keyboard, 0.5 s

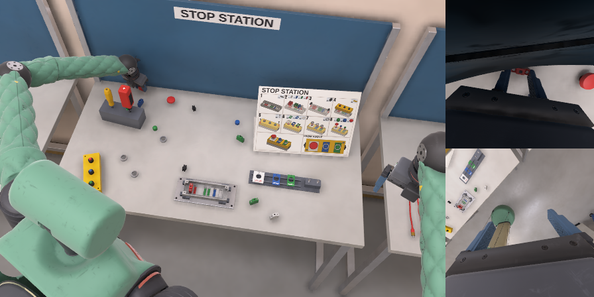R 440 874 425, 0 100 0, 80 0 -59, 110. L -372 1496 1319, 12 97 23, 88 0 -47, 35. Base. Camera 1525, 1 84 54, 100 -2 0

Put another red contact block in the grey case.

R> a1 r1 L> d12 r54 s13 q6 x10
